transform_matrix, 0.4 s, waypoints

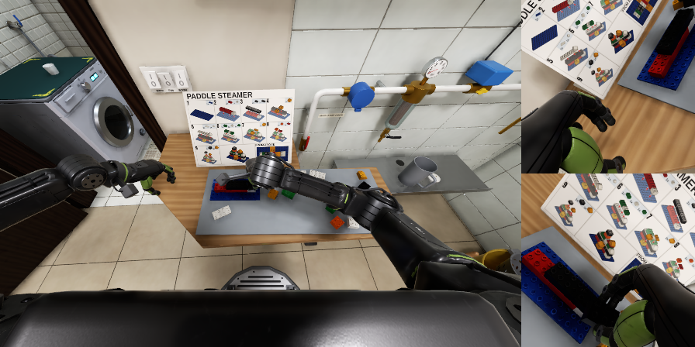R 427 25 101, 1 0 -100, 98 20 1, 25, tips 15 26 124, 25 66 126, 7 67 125, -10 43 56, -22 42 51. L 410 331 104, 1 1 -100, -88 48 0, 42, tips 14 -18 124, 24 -75 125, 7 -75 125, -10 -41 66, -21 -40 60. Base. Head 0 54. Camera 95 2 609, 59 0 -81, 0 -100 0
right matrix: -0.205 0.979 0.008 0.427 0.979 0.205 0.002 0.025 0.000 0.008 -1.000 0.101; gripper: 0.025; thumb: 0.015 0.026 0.124; index: 0.025 0.066 0.126; middle: 0.007 0.067 0.125; ring: -0.010 0.043 0.056; little: -0.022 0.042 0.051
left matrix: -0.477 -0.879 0.012 0.410 -0.879 0.477 0.012 0.331 -0.017 -0.004 -1.000 0.104; gripper: 0.042; thumb: 0.014 -0.018 0.124; index: 0.024 -0.075 0.125; middle: 0.007 -0.075 0.125; ring: -0.010 -0.041 0.066; little: -0.021 -0.040 0.060
base: 0.000 0.000 0.000
head: -0.001 0.941

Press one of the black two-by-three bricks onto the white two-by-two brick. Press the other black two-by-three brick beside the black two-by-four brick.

right matrix: -0.042 0.999 0.001 0.441 0.999 0.042 -0.002 0.120 -0.002 0.001 -1.000 0.100; gripper: 0.011; thumb: 0.019 0.060 0.111; index: 0.021 0.048 0.119; middle: 0.005 0.051 0.119; ring: -0.010 0.044 0.055; little: -0.021 0.041 0.052
left matrix: -0.479 -0.878 0.011 0.409 -0.878 0.479 0.014 0.334 -0.017 -0.003 -1.000 0.103
